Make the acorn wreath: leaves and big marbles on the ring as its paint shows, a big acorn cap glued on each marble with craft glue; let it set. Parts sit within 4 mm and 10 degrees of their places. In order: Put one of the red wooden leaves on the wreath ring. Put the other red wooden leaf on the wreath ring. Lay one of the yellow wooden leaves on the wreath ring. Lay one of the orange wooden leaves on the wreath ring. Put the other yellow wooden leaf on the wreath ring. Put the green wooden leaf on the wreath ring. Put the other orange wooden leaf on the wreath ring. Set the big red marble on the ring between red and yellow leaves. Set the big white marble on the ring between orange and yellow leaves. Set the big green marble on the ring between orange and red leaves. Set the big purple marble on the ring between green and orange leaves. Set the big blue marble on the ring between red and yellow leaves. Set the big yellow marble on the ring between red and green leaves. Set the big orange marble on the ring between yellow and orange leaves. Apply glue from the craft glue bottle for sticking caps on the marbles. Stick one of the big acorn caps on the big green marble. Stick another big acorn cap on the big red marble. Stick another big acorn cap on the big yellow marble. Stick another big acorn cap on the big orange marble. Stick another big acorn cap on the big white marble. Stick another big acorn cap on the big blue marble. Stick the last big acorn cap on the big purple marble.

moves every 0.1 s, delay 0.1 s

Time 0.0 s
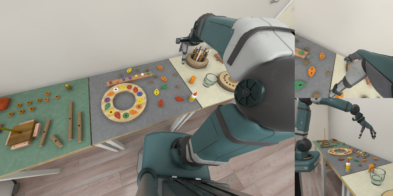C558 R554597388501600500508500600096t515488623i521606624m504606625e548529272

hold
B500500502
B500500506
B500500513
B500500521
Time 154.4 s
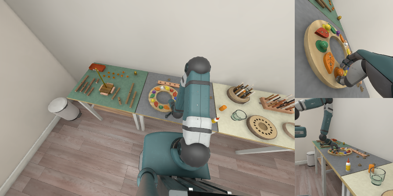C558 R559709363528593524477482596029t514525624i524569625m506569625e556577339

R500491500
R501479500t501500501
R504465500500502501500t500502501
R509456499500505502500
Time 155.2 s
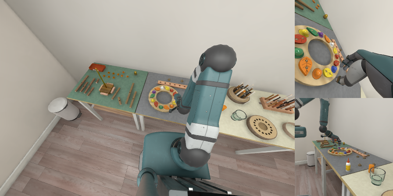C558 R567687362525594523494478597034t515522625i524571626m506571626e559555323

R538495493504518508500
R538498492505518507500
R537500490505518507500
R537500488506518507500
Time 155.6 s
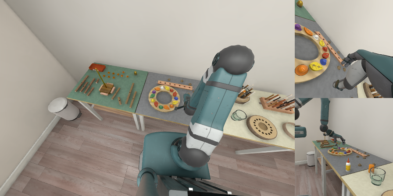C558 R582684359520595523521473594060t515510625i524584626m506585626e567553318

R537500486506518507500
R536500485506518507500
R536500484506517506500
R536500483507517506500
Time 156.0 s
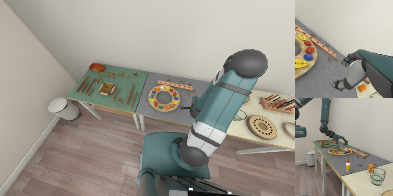C558 R596684354516595527547469582060t515509625i524584626m506585626e577555316

R535501481507518506500
R534501479507518506500
R533500477507518506500
R533500477508517505500
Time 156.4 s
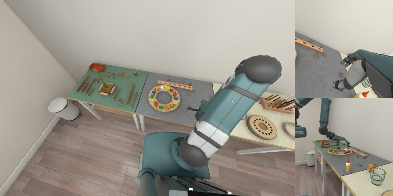C558 R610685347514593533569467564060t515509625i524584626m506585626e586557312

R532500475508517505500
R531501474509518505500
R530500472509518504500
R530500471509517504500
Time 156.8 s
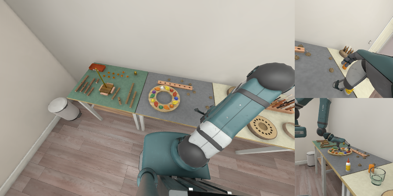C558 R623685337516590541585467540060t515509625i524584626m506585626e595559306

R528501470509517504500
R526502471510517504500
R522504472511516504500
R519506474512516504500
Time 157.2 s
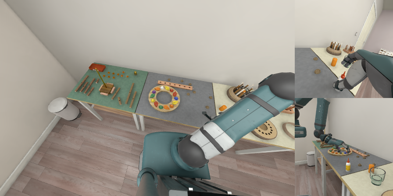C558 R634685326521585548594468514060t515509625i524584626m506585626e604562300

R516509477513515503500
R513511481514514503500
R508514486515512504500
R505516490516511504500
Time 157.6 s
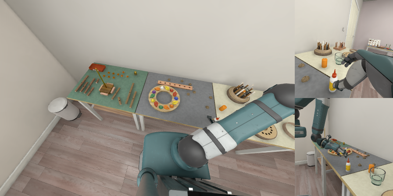C558 R640688318528576559596473489060t515509625i524584626m506585626e612570295

R503518493516510504500
R501519496517509504500
R500520498518508504500
R499521498518508504500
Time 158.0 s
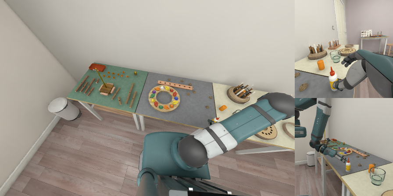C558 R641695316533562571594484470060t515509625i524584626m506585626e619583296

R499520498517507504500
R499517498515506503500
R500512499511504502500
R500508500507503502500
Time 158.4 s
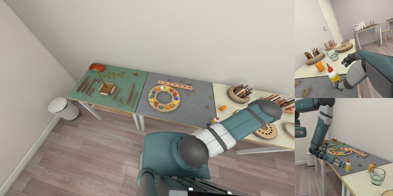C558 R641702316537546581591497459060t515509625i524584626m506585626e623598298

R500504500
hold
hold
R503503506500499499500
R506506513500498499500
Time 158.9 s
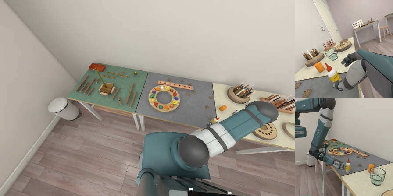C558 R641704316538543582591500458060t515509625i524584626m506585626e624602298

R508508517500497500500
R507508517500497500500t500505500i500496500m500495500
R506508515500497500500
R505506512500498500500t500505500i500495500m500495500
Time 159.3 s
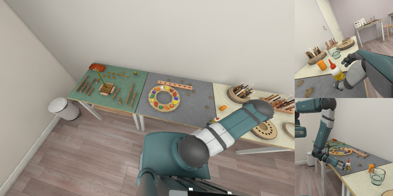C558 R643707322535542583592500461059t515510625i524583626m506584626e622603301

R503503507t500504500i500495500m500495500
Rt500504500i500495500m500494500
Rt500504500i500494500m500494500
R500500500t500504500i500494500m500494500
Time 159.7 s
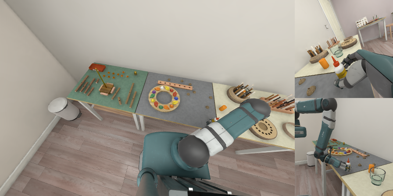C558 R645708325534542584593500463046t516516625i524577626m506577626e622604303

Rt500504500i500494500m500494500
Rt500505500i500494500m500494500
Rt500505500i500494500m500494500
Rt499505500i500493500m500494500
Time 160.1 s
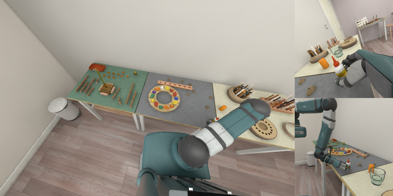C558 R645708325534542584593500463034t516520625i524570626m506569626e622604303

Rt499505500i500493500m500494500
Rt500503499i500498499m500498499
Rt500507498i499498498m500498498
Rt501511497i499496498m500496497
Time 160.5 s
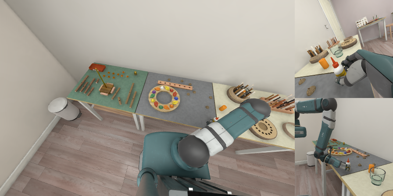C558 R645708325534542584593500463028t515522625i524564626m506565626e622604303

Rm500496498
hold
R500498500
R498491501499499499500
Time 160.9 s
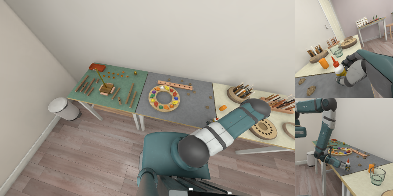C558 R645708325534542584593500463026t515524624i524565625m506566625e622604303

R496483502497498498500
R492481505493495496500
R487483509489492494500
R484488511486490493500
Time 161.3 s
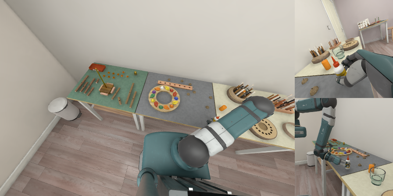C558 R643703326532545583594495466026t515524624i524565625m506566625e620598303

R483492512486489492500
R483494512486489491500
R482495512486489491500
R482496512486489491500
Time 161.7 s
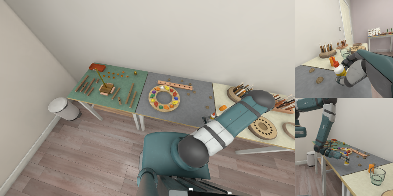C558 R636700330526558577596479483026t515524624i524565625m506566625e617593307

R482497512487488490500
R482497513487488490500
R482497512487488490500
R482496512487488490500
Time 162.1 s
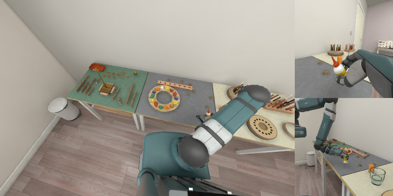C558 R629699335523569568593465504026t515524624i524565625m506566625e612590312

R482496512488488490500
R482497512488488490500
R482497512488488490500
R482497512489488490500
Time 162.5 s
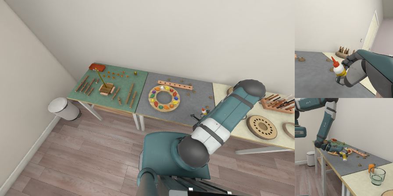C558 R622698339523578558585454527026t515524624i524565625m506566625e607587316

R482497512489488489500
R482497512489487489500
R482497511489487489500
R482497511490487488500
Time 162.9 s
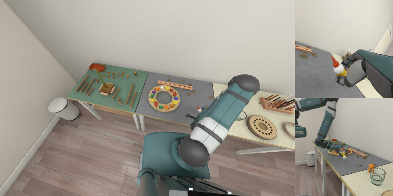C558 R615697343527583549570448549026t515524624i524565625m506566625e602584321

R481497511490487488500
R481498511490487488500
R482498511491487488500
R482498511491488488500
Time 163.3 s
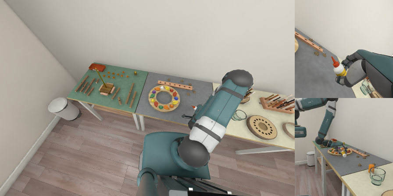C558 R608696347533585542550447568026t515524624i524565625m506566625e595582325

R482498511491487488500
R482498511492487487500
R482498510492487487500
R481498510492487487500
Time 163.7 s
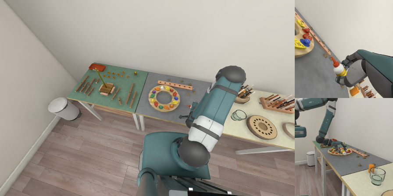C558 R601695352541583538527449582026t515524624i524565625m506566625e589580329

R481498510492487487500
R482498510493487487500
R482498510493487487500
R482498510494487486500
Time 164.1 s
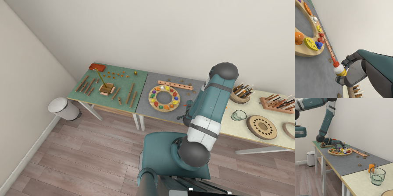C558 R594694355550578537502456590026t515524624i524565625m506566625e581579332

R482499509494487486500
R482499509494487486500
R482499509494487486500
R481499509495487486500
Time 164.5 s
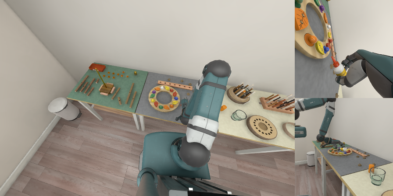C558 R587693359558571540477466591026t515524624i524565625m506566625e574578334

R482499509495487486500
R482499509496487485500t502509499i499495499
R482498509496487485500
R482499509496487485500
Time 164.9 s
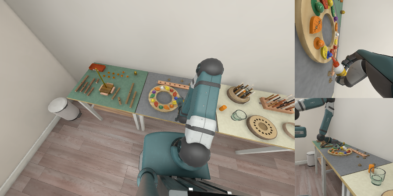C558 R580692363564561547455480587026t516524624i524565625m506566625e567578336

R482499510496488485500
R482499509497488485500
R482499509497488485500
R482499509497488485500
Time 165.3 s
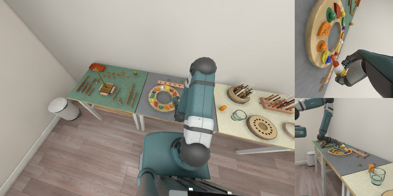C558 R573692368567549556438497578026t517524625i524565625m506565625e561577338

R483500509498488485500
R484501508498489485500
R486502507498490487500
R489503505499493491500
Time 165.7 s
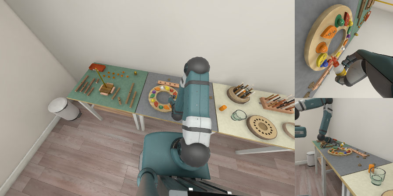C558 R566691372566536566427514566026t517524625i524565625m506565625e555578339

R493504503500495494500t500509498
R496503502
R499501501500499499500
hold
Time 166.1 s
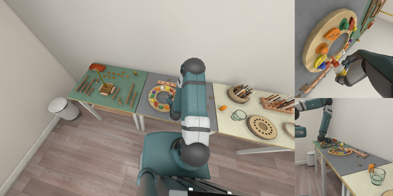C558 R563692373565530570424522561026t517524625i524565625m506566625e552580340

hold
hold
R501505500
R502510500
R502510500
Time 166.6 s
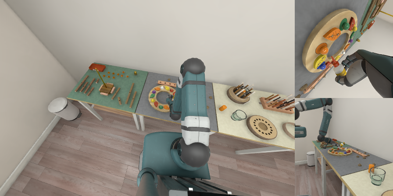C558 R563693374565530570424523561026t516524625i524565625m506566625e552581340

R501507500500500500500
R500503499
Rt499509498m500496499
hold
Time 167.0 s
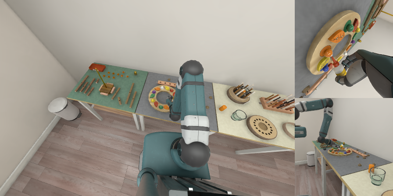C558 R563696373565530570424523561026t516524625i524565625m506566625e553584342

hold
R500500500
R500501500
hold
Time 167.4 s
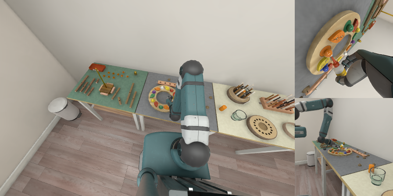C558 R563696373565530570424523561026t515524624i524565625m507566625e552584342

hold
hold
R500501500
hold
hold
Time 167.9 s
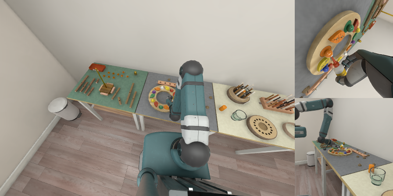C558 R563697373565530570424523561026t515524624i524565625m507566625e552585342

hold
hold
R495496499500499500500
R489492499500497500500
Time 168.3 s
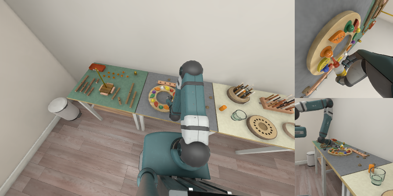C558 R563697373565530570424523561026t515524624i524565625m507566625e552585342

R478491498500494500500
R467493497500491500500
R459496496500489500500
R455498496500488500500
